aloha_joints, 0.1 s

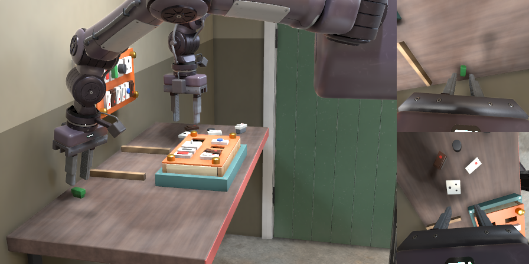R joints 111 33 -122 101 -67 13 79, 487 -157 86, 0 0 -100, -97 22 0, 54. L joints 103 35 -125 79 -52 9 119, 619 223 49, 23 -8 -97, 32 95 0, 29. Torso joints 750. Base. Camera 98 1119 432, 26 -93 -28, -96 -26 -3
[1.796, 0.606, -2.177, 1.387, -0.912, 0.150, 2.075, 0.27, 1.938, 0.568, -2.130, 1.763, -1.163, 0.235, 1.381, 0.49, 0.750, 0.000, 0.000, 0.000]

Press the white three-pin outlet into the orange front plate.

[1.795, 0.606, -2.177, 1.386, -0.910, 0.149, 2.075, 0.27, 1.912, 0.629, -2.188, 1.722, -1.123, 0.210, 1.314, 0.49, 0.751, 0.000, 0.000, 0.000]
